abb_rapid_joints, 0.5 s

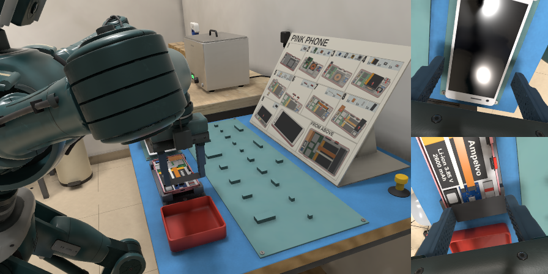R joints 119 51 -113 132 -77 79 -14, 330 -180 49, 1 -1 -100, 100 -1 1, 63. L joints 112 40 -106 131 -79 78 -3, 321 121 37, 1 0 -100, -100 1 -1, 85. Torso joints 265. Base. Camera 222 -735 376, 26 88 -40, 95 -31 -9
T_ROB_R: MoveAbsJ [119.1,51.0,-112.9,131.8,-76.8,79.1,-13.6], vmax, fine, tool0;
T_ROB_R: g_MoveTo 63.3;
T_ROB_L: MoveAbsJ [111.5,40.2,-106.0,130.8,-79.4,77.9,-3.3], vmax, fine, tool0;
T_ROB_L: g_MoveTo 85.3;
Set_torso [264.7];
Set_base [0.0,0.0,0.0];

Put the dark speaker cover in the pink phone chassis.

T_ROB_R: MoveAbsJ [118.1,49.1,-112.6,133.3,-77.5,77.7,-10.1], vmax, fine, tool0;
T_ROB_R: g_MoveTo 59.8;
Set_base [-0.2,0.0,0.0];
